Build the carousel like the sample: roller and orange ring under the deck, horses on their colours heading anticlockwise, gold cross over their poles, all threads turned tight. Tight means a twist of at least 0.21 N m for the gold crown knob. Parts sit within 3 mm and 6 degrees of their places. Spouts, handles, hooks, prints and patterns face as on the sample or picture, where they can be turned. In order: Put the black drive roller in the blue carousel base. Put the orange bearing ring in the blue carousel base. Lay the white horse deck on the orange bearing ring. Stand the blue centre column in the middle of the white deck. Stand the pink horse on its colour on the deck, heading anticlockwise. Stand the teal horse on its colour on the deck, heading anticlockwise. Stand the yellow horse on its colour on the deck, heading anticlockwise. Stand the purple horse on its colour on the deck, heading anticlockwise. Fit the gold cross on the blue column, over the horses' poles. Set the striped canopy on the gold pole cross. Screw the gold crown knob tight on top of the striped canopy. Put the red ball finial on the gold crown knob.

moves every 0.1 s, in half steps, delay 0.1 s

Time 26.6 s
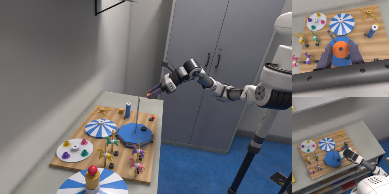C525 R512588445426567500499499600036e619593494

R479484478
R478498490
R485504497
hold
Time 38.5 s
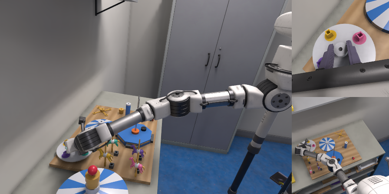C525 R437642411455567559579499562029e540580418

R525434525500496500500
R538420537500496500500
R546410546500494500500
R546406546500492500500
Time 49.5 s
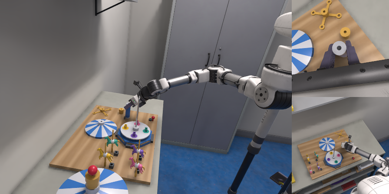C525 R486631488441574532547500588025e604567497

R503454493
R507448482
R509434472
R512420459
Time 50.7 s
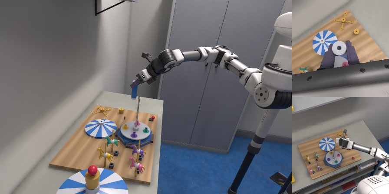C525 R494585463442574533548499588025e602539495

R524434424
R519452433
R516470446
R511494465
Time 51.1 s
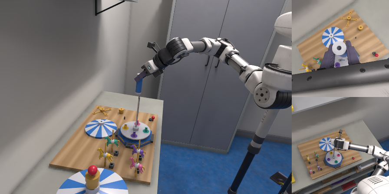C525 R499572447442574533548499588025e598532491

R506510480
R502512491
hold
R500500500
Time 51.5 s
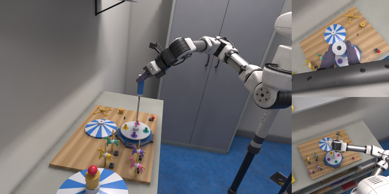C525 R500574445442574533548499588025e596532491

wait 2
R500502500500502500500
R500506500
R498510500
R498512502
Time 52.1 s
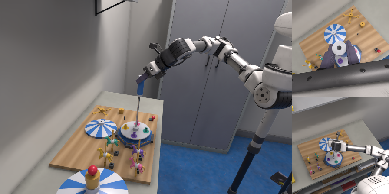C525 R500574445442574533549499587025e596532491

R500512500
R502512500
R500512500
R500512500
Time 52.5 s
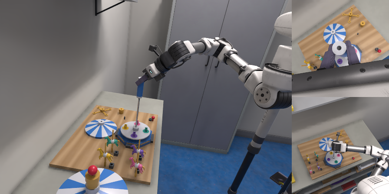C525 R500577445442574533549499587025e596533491

R500512500
R500512500
R500508500
hold
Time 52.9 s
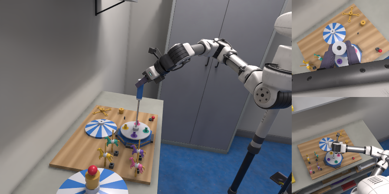C525 R500579445442574533549499587025e595534491

hold
R500518500
R500538500e496510501
R500558500
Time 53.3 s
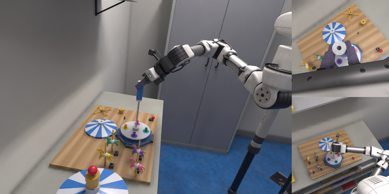C525 R500584445442574533549499587025e595536491

R500566500
R500574500
R502576500
R502576500
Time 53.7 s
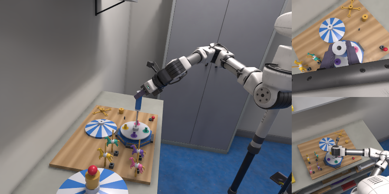C525 R500597445442574533549499587025e593542492

R500574500
R500570500
R500566500
R500552500
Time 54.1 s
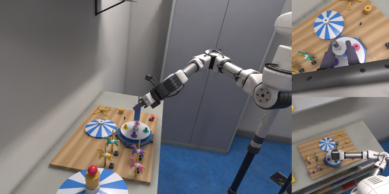C525 R500612445442574533549499587025e591551493

R500538500e496516501
R502524500
R502516500
R500510500
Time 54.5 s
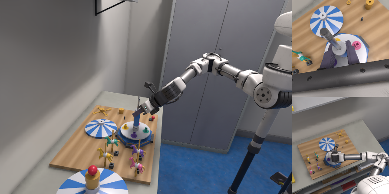C525 R500618445442574533549500587025e590553493

hold
R500502500
hold
hold
R500500500
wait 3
R500500500500500500514
hold
hold
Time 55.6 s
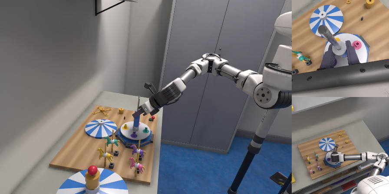C525 R500618445442574533549499587030e590554493

hold
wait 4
R509488494
R518476488500500500490
R527466480
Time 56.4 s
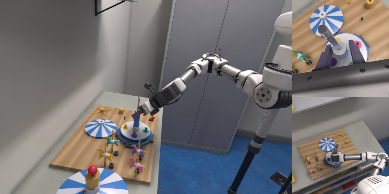C525 R501616444442574533549499587039e591552493

R531468473500500498500
R540476453500496498500
R546486434499492496500
R544494412497488495500
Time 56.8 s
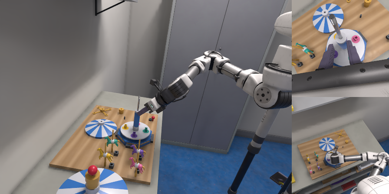C525 R508611437442575532547499588029e590550492

R535500399496484493500e448496474
R520504388496476491500
R510504386496468489500
R497502384495466487500
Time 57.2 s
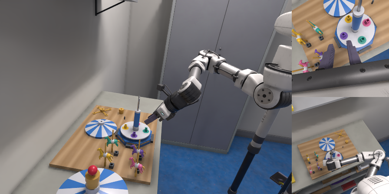C525 R514610416442579522535499594029e578550486

R489502386497470486500
R484504387498476488500
R481506394498480492500
R480512410497486496500
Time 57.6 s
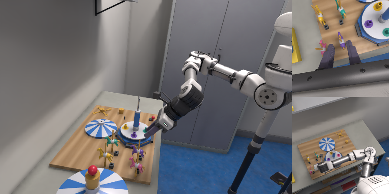C525 R512611391447584509514498599029e563551473

R480520431500492498500
R483524456
R487522478
R495514495498500500500
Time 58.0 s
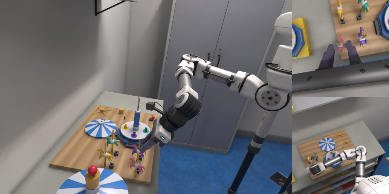C525 R509615381447585507511498599029e556554465

R498506500
hold
hold
hold
R494512499
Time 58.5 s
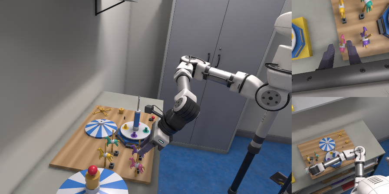C525 R508616381447585507511499599029e556555465

R488524500
R486534501
R486534501
R488526500
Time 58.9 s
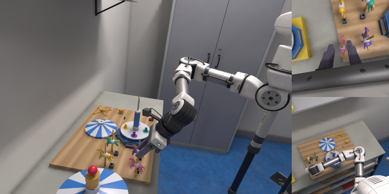C525 R506621381447585507511499599029e555558464

R490518502
hold
R498504500
hold
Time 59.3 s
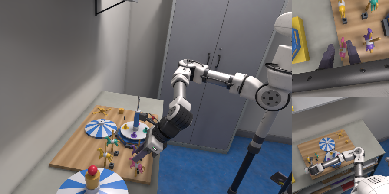C525 R504625381447585507511499599029e555559464

R500500500500500500471
hold
hold
hold
hold
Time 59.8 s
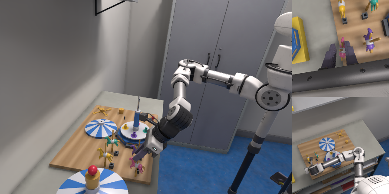C525 R504624381447585506511499599007e555559464

hold
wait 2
R500486500
R502472500
R505460503e505470507
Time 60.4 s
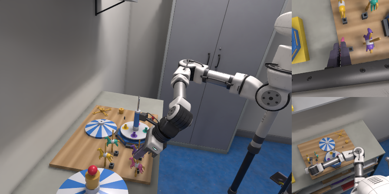C525 R504623381447585506511499599004e555558464

R510458508
R522448516500498500500
R533438524
R548430537500496500500
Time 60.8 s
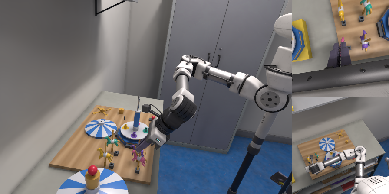C525 R508612384447584506510499599004e559551468

R558426545500496500500
R560426557502494498500
R555430569502492498500
R545440583500488500500
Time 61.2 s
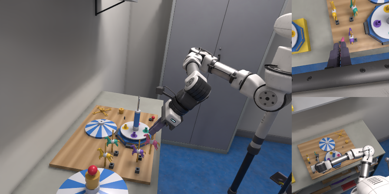C525 R520597395447585504506499600004e573544480

R535452593500488500500
R523468604500488500500
R511482608500486498500
R500494610500486500500
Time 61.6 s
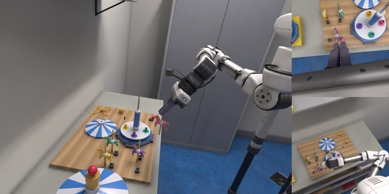C525 R525590412447585500498499600004e598546495

R490500612500486500500
R479508610500488500500
R468516606500490500500e570536515
R454528595500490500500e536530505
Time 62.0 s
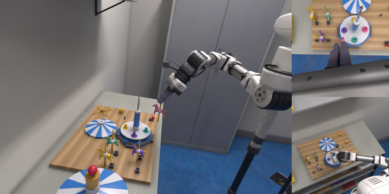C525 R521591437447585494488500599004e618554500

R440536586500492500500
R430546569500494500500
R427546555500496502500
R437544541502496502500
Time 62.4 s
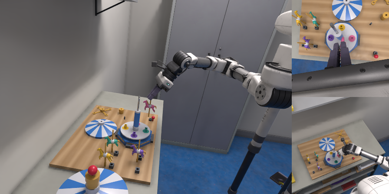C525 R510598450448585491483501599004e617560500

R453542530
R471536516
R485530507
R494516501
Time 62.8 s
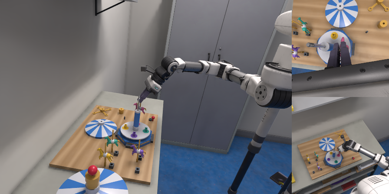C525 R501606456447585491482500598004e613564500

hold
hold
R500500500
R498504500
R498508500500498498500
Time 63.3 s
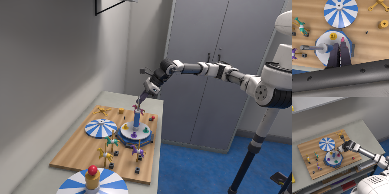C525 R501607456447584491482499598004e613565500

R500510500
R500510502
R500510502
R500510500
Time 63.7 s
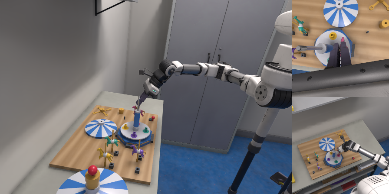C525 R501609456448585490481500598004e613566499

R500510500
R500510500
R500510500
R500510500
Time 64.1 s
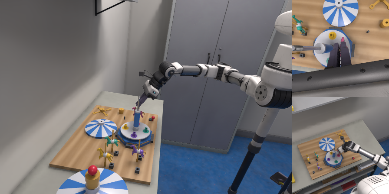C525 R501611456448585490481500598004e613567499

R500510500
R500510500
hold
R500502500
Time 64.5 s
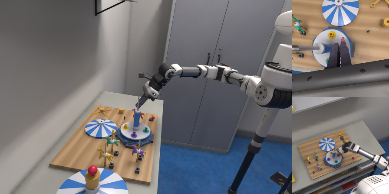C525 R501613456448585490481500598004e613568499

hold
hold
R500500500500500500517
hold
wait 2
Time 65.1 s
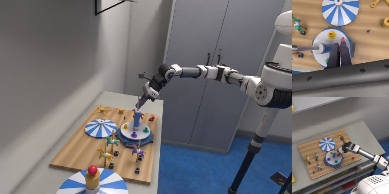C525 R501613456448585490481500598018e613568499

hold
hold
hold
hold
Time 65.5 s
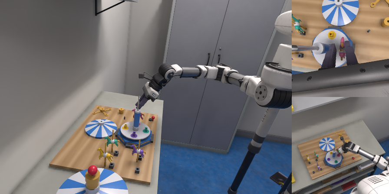C525 R501613456448585490481500598021e613568499

hold
hold
hold
R506486501
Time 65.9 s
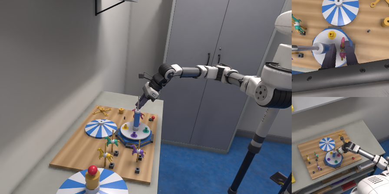C525 R501613456448585490481500598021e613568499

R513470502500500500509
R509458504
R498458502
R469464500500494498500
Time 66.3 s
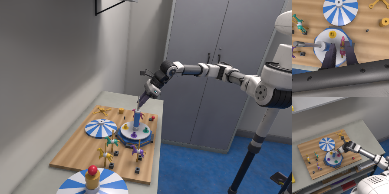C525 R502607456448585490481500598021e614564500

R442470495500490498500
R421478483501480496500
R416486470503474495500
R428494455503468493500
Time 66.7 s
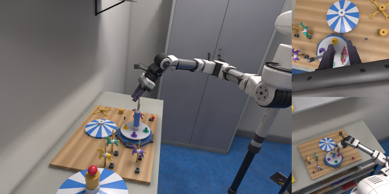C525 R488602453452586485469500595030e599561496

R448502445503464493500
R467508437503462493500
R480514431505462493500
R489520416505464493500
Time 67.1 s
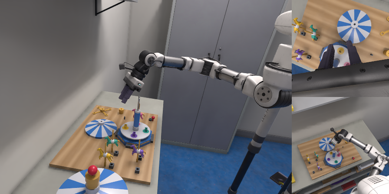C525 R480603441462589475446500584030e585560490

R495526403505466495500
R500530400505472497500
R501532402504478497500
R500536418502486498500
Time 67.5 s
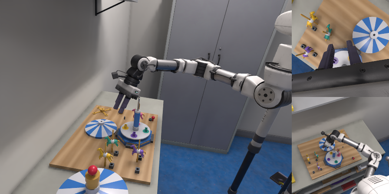C525 R480609422470591472430499571030e575561484

R497536435
R496534460500498500500
R498526478
R497516495
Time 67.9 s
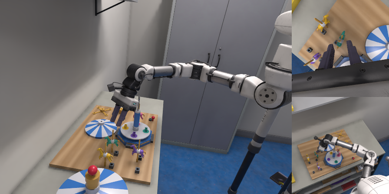C525 R479615413472591471428499569030e571564480

R500506498
hold
hold
hold
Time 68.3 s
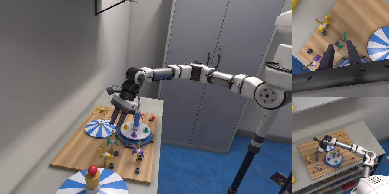C525 R479616412472591471428500569030e570565480

R496512499
R493526495e495524493
R492536491e492526491
R492536489
R493528493
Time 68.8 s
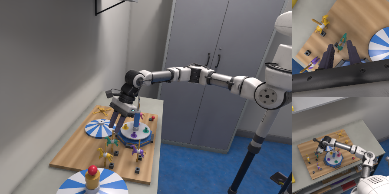C525 R478621411472591471428500569030e569569478

R495518495
R498510498
hold
hold
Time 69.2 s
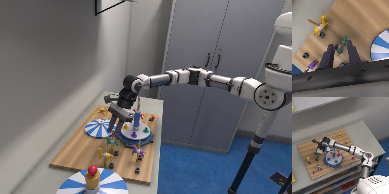C525 R477625410472591471428500569030e568570478

R500500500500500498470
hold
hold
hold
